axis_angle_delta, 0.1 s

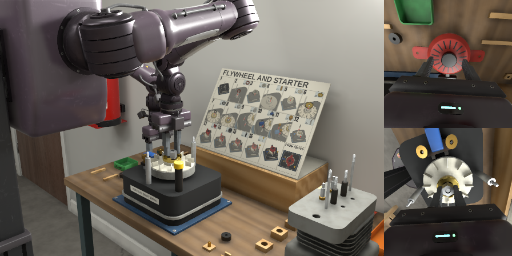R 419 -5 177, 0 0 -100, 98 -18 0, 25. L 557 219 59, 0 0 -100, 100 -4 0, 68. Base. Camera -332 -819 598, 68 66 -30, 70 -72 0

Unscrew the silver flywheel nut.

right position: 0.0 0.0 0.0; rotation: 0.00 0.00 1.00 27.0; gripper: 1.6
left position: -2.6 -0.1 3.6; rotation: -0.01 0.01 -1.00 6.0; gripper: 6.8
base: 0.0 0.0 0.0
